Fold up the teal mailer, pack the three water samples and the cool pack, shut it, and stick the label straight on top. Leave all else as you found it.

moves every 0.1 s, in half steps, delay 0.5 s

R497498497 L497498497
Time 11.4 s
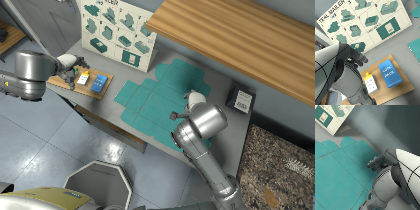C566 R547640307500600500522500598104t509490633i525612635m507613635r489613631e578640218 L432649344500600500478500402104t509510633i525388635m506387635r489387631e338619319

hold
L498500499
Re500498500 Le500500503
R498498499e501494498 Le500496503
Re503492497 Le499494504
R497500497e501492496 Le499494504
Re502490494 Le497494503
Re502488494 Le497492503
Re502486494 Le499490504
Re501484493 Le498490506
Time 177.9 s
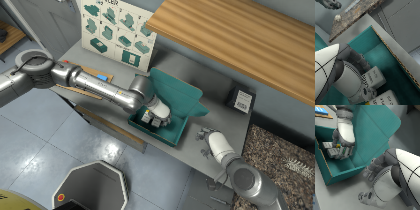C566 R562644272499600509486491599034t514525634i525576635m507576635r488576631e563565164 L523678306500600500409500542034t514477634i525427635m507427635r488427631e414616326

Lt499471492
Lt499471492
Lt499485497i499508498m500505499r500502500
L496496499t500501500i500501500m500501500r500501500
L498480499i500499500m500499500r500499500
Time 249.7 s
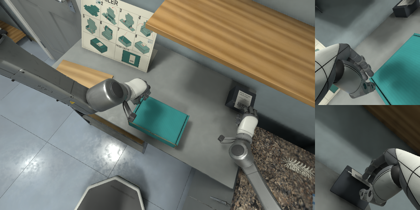C566 R627665316534567566530426560026t515530634i525572635m506573635r489575631e604617187 L501645319506600506436509424013t516464634i525435635m506435635r488434632e412540294

R510496526t501505500i500496500m500494500r500495500
R504496514t501505500i500496500m500494500r500495500
Rt501505500i500495500m500494500r500495500
R497496497t501505500i500495500m500494500r500495500
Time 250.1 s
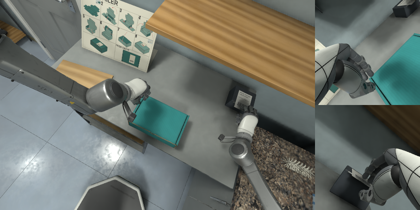C566 R628666318533567566530426560023t515532635i525571635m506570636r489571631e604617188 L501645318506600507436509424013t516464634i525435635m506435635r488434632e412540294

Rt501505500i500495500m500499499r500495500
Rt500500499i500495500r500495500
Ri500495500r500495500
Rt501506498i500498499m500496499r500496500
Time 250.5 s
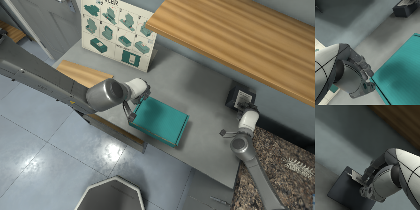C566 R631666322534567566530426560012t516537635i525567635m506563636r489566631e602618193 L501645319506600506436509424013t516464634i525435635m506435635r488434632e412540294

Rt502519494i499494497m500493498
Rt504529489i498489495m500491497r500496498
Rt503529488i497487495m499489495r500494497
Rt502524490i497486494m499488494r500492496
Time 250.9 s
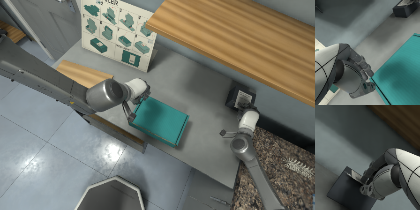C566 R631665322534567566530426560006t517539635i525561636m507563636r489559632e602618193 L501645318506600506436509424013t516464634i525435635m506435635r488434632e412540294

R494504501t502522491i497485494
R496498499t502521491
R494490498t501521490
R492484494t501521491i498486494
